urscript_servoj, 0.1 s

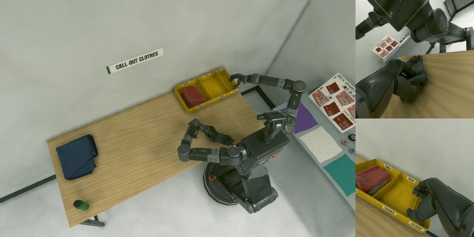R joints 118 52 -115 100 77 -37 58, 590 -189 213, 13 32 -94, 98 9 17, 44, tips 15 17 124, 21 76 125, 4 76 126, -13 76 121, -27 78 109. L joints 72 56 -92 102 134 -72 -100, 304 159 18, -22 -28 -93, 58 73 -36, 10, tips 16 -37 123, 21 -63 124, 4 -63 124, -13 -61 122, -28 -62 110. Torso joints 257. Base. Camera -185 814 1736, 40 -25 -88, -47 -88 4
servoj([2.0539, 0.9032, -2.0085, 1.7456, 1.3424, -0.6386, 1.0204]) # right
rq_move(139) # right
set_thumb([0.015, 0.017, 0.124]) # right
set_index([0.021, 0.076, 0.125]) # right
set_middle([0.004, 0.076, 0.126]) # right
set_ring([-0.013, 0.076, 0.121]) # right
set_little([-0.027, 0.078, 0.109]) # right
servoj([1.2569, 0.9781, -1.6113, 1.7808, 2.3386, -1.2601, -1.7388]) # left
rq_move(228) # left
set_thumb([0.016, -0.037, 0.123]) # left
set_index([0.021, -0.063, 0.124]) # left
set_middle([0.004, -0.063, 0.124]) # left
set_ring([-0.013, -0.061, 0.122]) # left
set_little([-0.028, -0.062, 0.110]) # left
set_torso([0.257])
set_base([0.000, 0.000, 0.0000])

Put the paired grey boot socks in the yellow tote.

set_index([0.021, 0.075, 0.125]) # right
set_little([-0.027, 0.079, 0.109]) # right
servoj([1.2566, 0.9776, -1.6115, 1.7806, 2.3377, -1.2596, -1.7384]) # left
rq_move(215) # left
set_thumb([0.016, -0.034, 0.124]) # left
set_index([0.021, -0.065, 0.125]) # left
set_middle([0.004, -0.063, 0.125]) # left
set_ring([-0.013, -0.059, 0.122]) # left
set_little([-0.028, -0.061, 0.110]) # left
set_base([0.000, 0.000, 0.0003])
